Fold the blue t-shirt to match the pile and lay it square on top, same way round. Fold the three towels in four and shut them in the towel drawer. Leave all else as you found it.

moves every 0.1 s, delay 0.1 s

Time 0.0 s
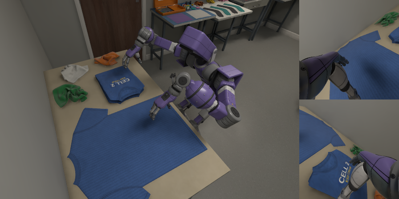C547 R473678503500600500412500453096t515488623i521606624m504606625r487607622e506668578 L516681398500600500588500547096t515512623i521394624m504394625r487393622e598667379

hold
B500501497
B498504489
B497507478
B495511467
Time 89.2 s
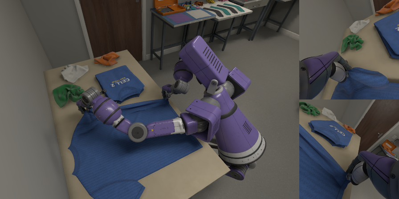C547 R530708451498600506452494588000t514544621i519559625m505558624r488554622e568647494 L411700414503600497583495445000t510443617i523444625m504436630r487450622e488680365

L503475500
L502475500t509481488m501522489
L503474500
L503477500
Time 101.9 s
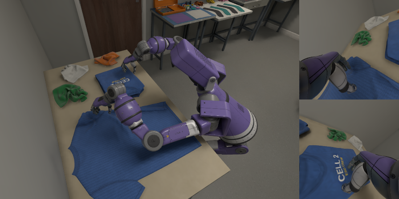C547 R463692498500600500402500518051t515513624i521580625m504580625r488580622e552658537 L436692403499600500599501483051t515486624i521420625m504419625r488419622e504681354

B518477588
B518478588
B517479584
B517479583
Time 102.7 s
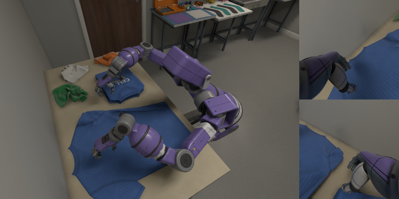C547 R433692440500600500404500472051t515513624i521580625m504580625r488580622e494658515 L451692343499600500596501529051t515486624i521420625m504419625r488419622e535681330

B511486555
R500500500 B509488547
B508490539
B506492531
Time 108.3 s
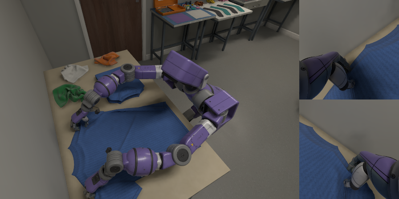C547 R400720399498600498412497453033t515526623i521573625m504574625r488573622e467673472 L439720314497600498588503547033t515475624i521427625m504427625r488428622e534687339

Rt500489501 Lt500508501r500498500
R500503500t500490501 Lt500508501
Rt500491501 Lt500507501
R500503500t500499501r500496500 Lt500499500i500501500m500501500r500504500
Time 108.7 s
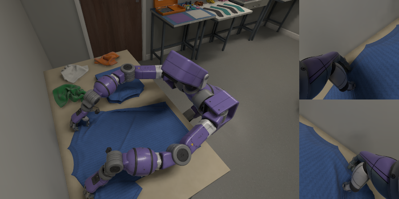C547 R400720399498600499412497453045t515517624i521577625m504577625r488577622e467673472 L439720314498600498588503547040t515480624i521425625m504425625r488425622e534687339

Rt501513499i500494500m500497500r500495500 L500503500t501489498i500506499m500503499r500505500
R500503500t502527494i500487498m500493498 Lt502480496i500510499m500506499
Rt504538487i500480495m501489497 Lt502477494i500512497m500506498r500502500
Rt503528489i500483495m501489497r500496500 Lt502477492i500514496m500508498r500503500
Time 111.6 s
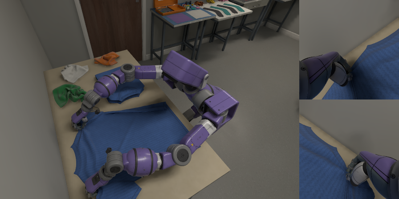C547 R400720399497600498412497453000t517545619i521560624m504560623r488560622e467673472 L439721313497600498588503547000t517454620i521439624m504441623r488440622e534687339

Rt499496502i500497500m500501501r500498500 Lt499504502i500502500
Rt499496502i500498500m500501501r500498500 Lt499505502i500501500r500501500
Rt499496502i500499500r500499500 Li500500501
R500503500t499494502i500501500m500502501r500502500 Lt500506502i500499501m500498501r500498500
Rt499493502m500501501r500503500 Lt500506502i500497501
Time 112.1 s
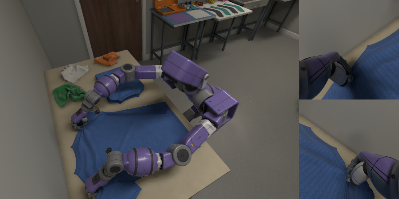C547 R400720399497600498412497453004t516540622i521559625m504560624r488557622e467673472 L439721314497600498588503547003t516459622i521441624m504441624r488443622e534688339

Ri500502501r500504500 Lt499508502i500499501m500499501r500497500
Rt500496502i500502501m500502501r500499500 Lt500504501r500501500
Rt501508498i500495499m500499500r500497500 Lt501492498i500505499m500502499r500503500
Rt502520492i499488496m500494498r500496500 L500503500t502480493i500511496m500506498r500504500
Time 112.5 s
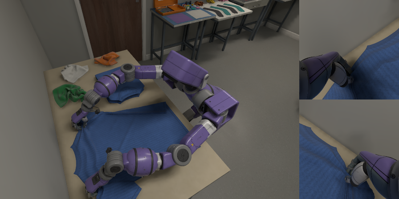C547 R400720399497600498412497453008t515537623i521560625m504561625r487561622e467673472 L439720314497600498588503547008t515464623i521441625m504439625r488440622e535687339

R500503500t503526488i499485494m500492497r500497500 Lt503476489i500514494m501507497
Rt504528485i499482492m500492496 Lt504473485i499517492m501509496r500502500
Rt504529484i499481492m500493497r500498500 Lt504473485
R499503500i499480491m500493497 L499503500t504472484i499519492m500507497
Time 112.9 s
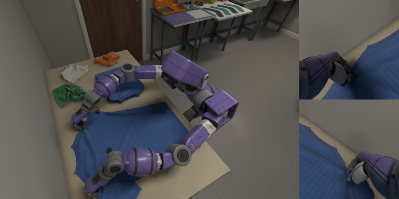C547 R400720399497600498412497453000t515543622i521558625m504557623r487556622e467673472 L440720314497600498588503547000t516457622i521442624m504444623r488444622e535688339

Rt505529483m500492497r500498500 L499503499t504471484m500507497r500501500
Ri501479491 Li497520491m500507497
Li493517492m500507497r500502500
Lt503473485m501508497
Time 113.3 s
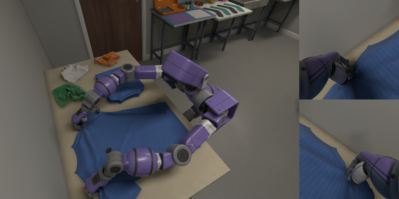C547 R400720399497600498412497452000t514544622i519559625m503556624r487554622e467673472 L439721313497600498588503548000t517453621i528445624m504445623r488446622e534687339

Rt505530483m501492496 Li493517493
Rr500499500 Li495519492r500501500
Lt504474484i494520491m500510496r500501500
Ri500478490 Lt504473484r500502500
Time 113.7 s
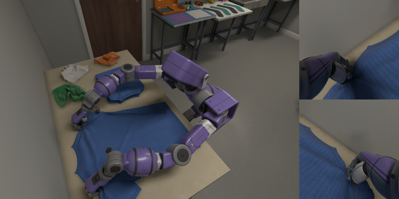C547 R400720399497600498412497452000t515544622i519559625m504557624r487554622e467673472 L439720314497600498588503547000t516452621i527445625m505444624r488447622e534687339

Rm501491496
Li496521490
Ri493483492r500499500 Lt506473484
hold
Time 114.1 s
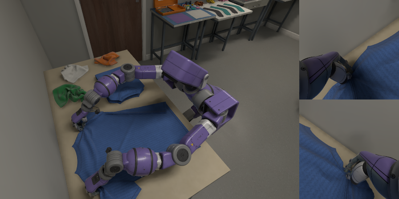C547 R400720399497600498412497453000t516545621i528554624m504557624r487554622e467673472 L439720314497600499588503547000t513452621i522443625m502444624r488449622e534687339

Ri495482492
Ri500480491 Lm503511495
hold
Rt507529484m501489495
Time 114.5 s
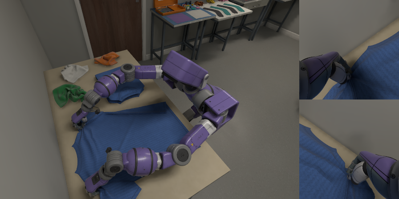C547 R400720399497600498412497453000t512546621i521556625m504558625r487553622e467673472 L439720314497600498588503547000t511451621i520443625m502443625r488449622e534687339

Ri494482492
Ri492483492 Lm501512494
Ri495481491m500488495r500499500
Ri498480490
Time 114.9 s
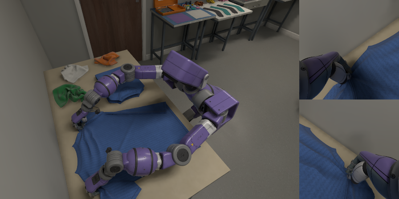C547 R400720399497600498412497452000t512547621i522556625m504558625r487553622e467673472 L439720314497600498588503547000t512451621i520443625m503443626r488449622e534687339

Ri493482491
Rt506529483i494481491r500499499
hold
R500501501i494481491 L501502499
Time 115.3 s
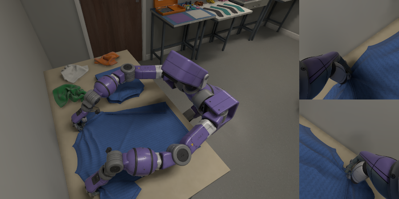C547 R400720399497600498412497453000t514547621i526555625m503558625r487552622e467673472 L439720314497600498588503547000t511451621i520443625m503443626r488449622e534687339

R501497501r500499500 L502499500
R503492502 L504493501
R504487503i497479490 L506488502
R506483504 L508482504
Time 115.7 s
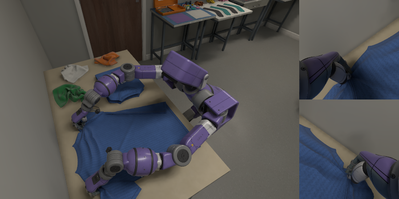C547 R400719399498600499412497452000t512547621i522556625m502558625r487552622e467672473 L440720314498600498588503547000t511451621i519442625m503443626r488449622e535687338

R508480505 L509480506
R510480505 L510478506
R511479505 L511478507
R512480506 L513479507
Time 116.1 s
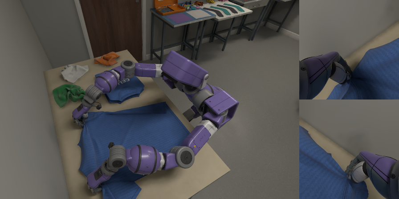C547 R403712400497600499412497453000t512547621i522555625m502558625r487552622e467668477 L443713316497600498588503547000t511451621i519442625m503443626r488449622e538686335

R512481506 L513480507
R512481507 L514481508
R513482506 L514481508
R514483506 L514482508
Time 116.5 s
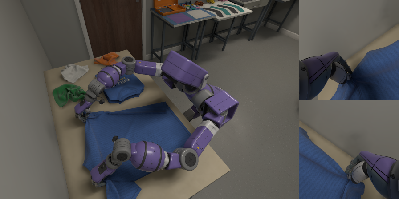C547 R409703403497600499412497453000t512547621i522555625m502558625r487552622e468665481 L449703319497600498588503547000t511451621i519442625m503443626r488449622e541685332

R515484506 L515482509
R513486507 L514485509
R512488506 L512488507
R509492504 L509491505
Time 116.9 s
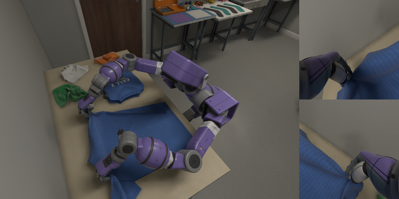C547 R415697406497600498412497453000t512547621i522555625m502558625r487552622e468662486 L455696323497600498588503547000t511451621i519442625m503443626r488449622e544683330

R507494503 L507494504e505495496
R504497502 L505497503
L502499501
hold
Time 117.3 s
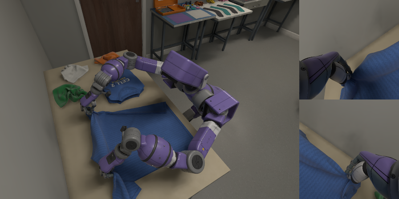C547 R418694407497600499412497453000t512547621i522555625m502558625r487552622e469660488 L458693325497600498588503547000t511451621i519442625m503443626r488449622e546682328

hold
hold
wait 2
R503501501 L503499502
R506501503 L506497504
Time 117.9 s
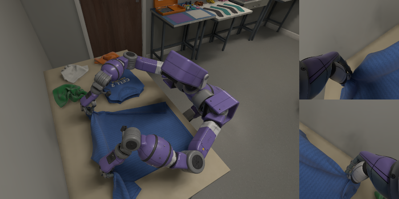C547 R418694407498600499412497453000t512547621i522555625m502558625r487552622e469660488 L458693325498600499588503547000t511451621i519442625m503443626r488449622e546682328

R510501506 L511496506
R514501507 L514495508
R518502509 L518494510
R521503510 L520493511
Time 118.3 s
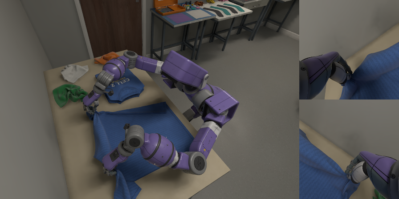C547 R421694409498600499412497453000t512547621i522555625m502558625r487552622e470661491 L461692326498600498588503547000t511451621i519442625m503443626r488449622e548682327

R523505511 L521494513
R524505512 L523495513
R523505512 L522496513
R523506512e505500515 L522497513
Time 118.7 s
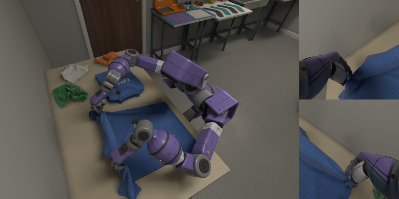C547 R431696413497600498412497453000t512547621i522555625m502558625r487552622e471662498 L470689332497600498588503547000t511451620i519442625m503443626r488449622e553684324

R523507512e506499516 L522498513
R523507512 L522499512e513496493
R522508512 L521500512e517491491
R522507512 L521500512e519488491
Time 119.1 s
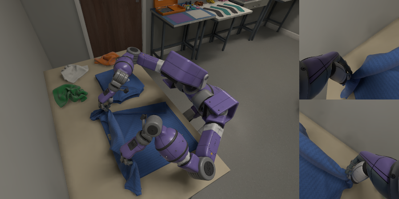C547 R440699418497600498412497453000t512547621i522555625m502558625r487552622e473662505 L479689337497600498588503547000t511451620i519442625m503443626r488449622e557684322

R522509513 L520503512e518491492
R522510512 L520503512e515494494
R522511511 L520504512e512498496
R521511511r502492496 L519505511e513497496
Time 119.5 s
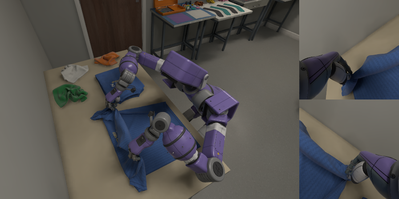C547 R449702423497600498412497453000t512547621i522555625m502558625r487555623e476663511 L488689342497600498588503547000t511451620i519442625m503443626r488449622e565680318

R519509510m502487494 L516505509e514494495
R516508509 L514504508e512495496
R512506507 L511503506
R510505505m502484492 L508503505
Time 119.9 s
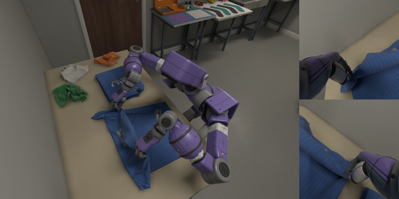C547 R456707427497600498412497453000t512548621i522556625m503561627r489547619e478665516 L495691346498600498588503547000t511451620i519442625m503443626r488449622e570679317

hold
Rt508523486 L502500501
R501499500
hold
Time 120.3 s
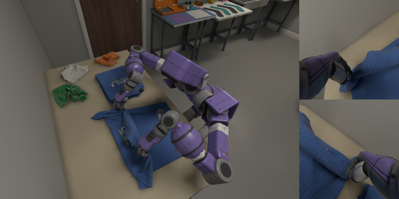C547 R458708428497600498412497452000t510555618i522552624m504562627r489547619e479666517 L497692347498600498588503547000t511451620i519442625m503443626r488449622e571679316

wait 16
B499500500
B498500500
B496500500
B495500500
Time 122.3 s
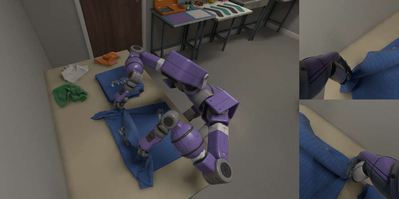C547 R459708428497600499412497453000t510555618i522552624m504562627r489547619e479666517 L497692347498600499588503547000t511451620i519442625m503443626r488449622e571679317

B494500500
B494500500
Ri499490494 B493500500
Rt508516489i499493496 B492500500
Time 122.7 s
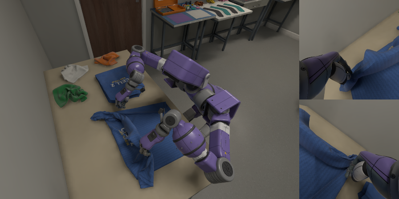C547 R461708430498600499412497452000t511558617i520543620m504561627r489547619e481666518 L499692349498600499588503547000t511451620i519442625m503443626r488449622e573679318

B491500500
R500500500 B503500500
Rt508516490
hold
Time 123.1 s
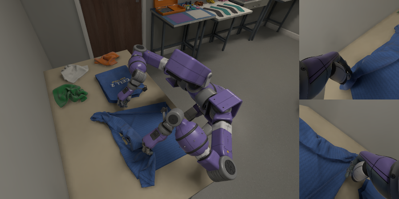C547 R464708431498600499412497453000t511559616i521542620m504562627r489547619e483666519 L502692350498600498588503547000t511451620i519442625m503443626r488449622e575679319

Ri499494497
Rt507515491i499494496
Ri500494496
Ri501494495
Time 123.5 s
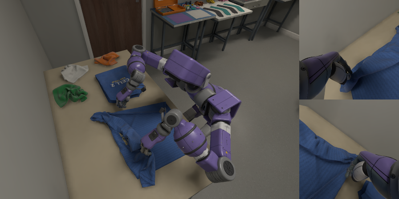C547 R462708430497600499412497453000t511559616i520543620m504562627r489547619e481666518 L500692349498600498588503547000t511451620i519442625m503443626r488449622e574679318

Rt508515491
Rt508514492i502495496
Ri501496496
Ri503498497
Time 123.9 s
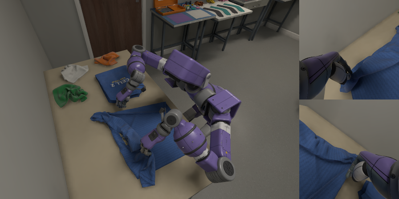C547 R462708430498600499412497453000t508558616i519542618m504562627r489547619e482666518 L500692349498600498588503547000t511451620i519442625m503443626r488449622e574679318

Rt507513493i503498497
Ri502499498m501483492
Ri501502500
hold
Rt500474511i503516507m500493498r499509503
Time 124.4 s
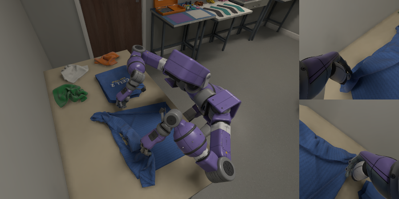C547 R462708430498600499412497453000t512561616i522542615m504563628r489547619e481666518 L500692349498600498588503547000t511451620i519442625m503443626r488449622e574679318

R500498500i502515506
R500497500500499500500t499474510i500514505m500496498r499509502
R500495500t500489503i499506502
R499495499500498500500t501494500i499504502m500504500r500505500
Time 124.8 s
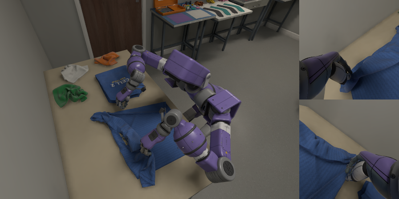C547 R462707430498600499412497452001t512540626i524556621m504556626r488555622e482665518 L500692349498600498588503547000t511451620i519442625m503443626r488449622e574679318

R499494498t502498499i499503502r500504500
R498494498500498500500t502499499i498501502r500502500
R498494498500498500500t501496499i499503501m500504500r500504500
R497496498500498500500t501497499
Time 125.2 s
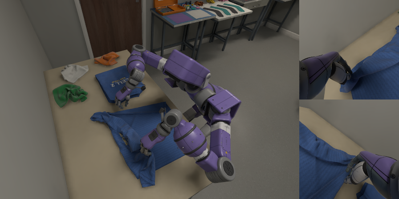C547 R461705429498600499413497450013t513532626i523562624m504560626r487561622e482665518 L500692349498600498588503547000t511451620i519442625m503443626r488449622e574679318

R497496497500498500500t501494499i499505500m500506499r500506500
R496496496500498500500t501498499i499502500m500502499r500502500
R496497495500498500500t501495499i499505501m500506500r500506500
R495498495500498499500i500503501m500504500r500504500
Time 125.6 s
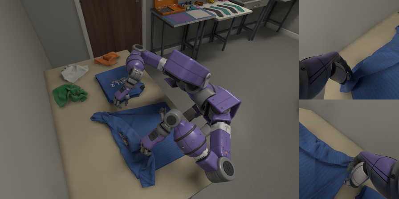C547 R460703428498600499415497448023t515528625i521566624m504565625r487566622e481664518 L500692349498600498588503547000t511451620i519442625m503443626r488449622e574679318

R495498495500498499500t500494500i500506501m500507500r500507500
R495499495500498500500i500504500m500504500r500504500
R494499495500497500500t500494500i500506500m500506500r500506500
R494499495t500496500i500503500m500503500r500503500
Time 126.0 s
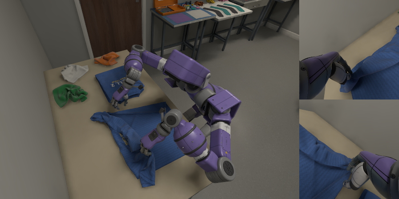C547 R458702426499600499417498445035t515522625i521572625m504572625r487573622e480664516 L500692349498600498588503547000t511451620i519442625m503443626r488449622e574679318

R493499494500498500500t500494500i500506500m500506500r500506500
R494500493500498500500t500496500i500503500m500503500r500503500
R493500493500498500500t500493500i500506500m500506500r500506500
R492500493500497500500t500497500i500503500m500503500r500503500
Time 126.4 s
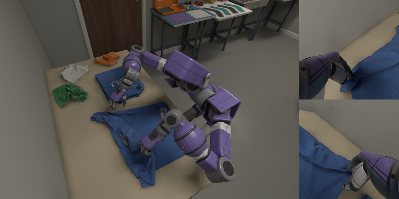C547 R456702424499600499418498443045t515517625i521577625m504577625r487578622e479664514 L500692349498600498588503547000t511451620i519442625m503443626r488449622e574679318

R490501492500496500500t500494500i500507500m500506500r500506500
R487502489500495500500t500497500i500503500m500503500r500503500
R482503486500494501500t500493500i500507500m500506500r500507500
R479504484500494501500t500496500i500503500m500503500r500503500e493498486
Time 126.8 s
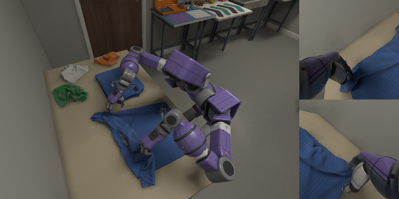C547 R452702421499600499421499439057t515511625i521583625m504583625r487583622e478664511 L500692349498600498588503547000t511451620i519442625m503443626r488449622e574679318

R479505483500494500500t500493500i500507500m500507500r500507500
R481506485500494500500t500496500i500504500m500504500r500504500
R485508488500494500500t500493500i500506500m500507500r500506500
R489512491499495501500
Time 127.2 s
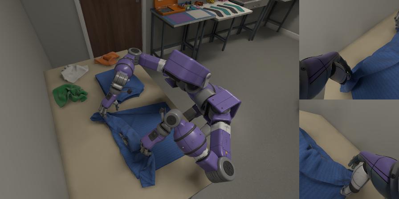C547 R443704414499600499427499431072t515504625i521591625m504590625r487591622e475664505 L500692349498600498588503547000t511451620i519442625m503443626r488449622e574679318

R495519495499497501500i500503500r500503500
R498524498
R499523499
R500518500500500500500
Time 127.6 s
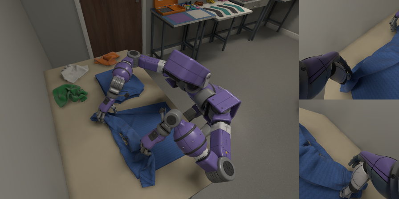C547 R440711411499600499431498428081t514499625i521595625m504595625r487595622e474668503 L500692349498600498588503547000t511451620i519442625m503443626r488449622e574679318

R501513500
R500508500
R500504500
hold
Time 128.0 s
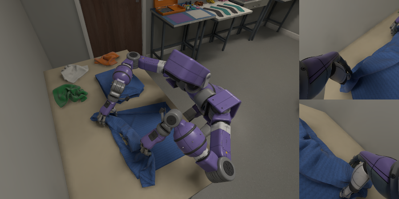C547 R440717411499600499431498428081t514499625i521595625m504595625r487595622e474670503 L500692349498600498588503547000t511451620i519442625m503443626r488449622e574679318

hold
R500500500
Rt501501500r500497500
Rt501509501i499495501m500497500r500494500
Rt500501500i500498500m500498500r500499500
Rt500505500i500497500m500498500r500498500
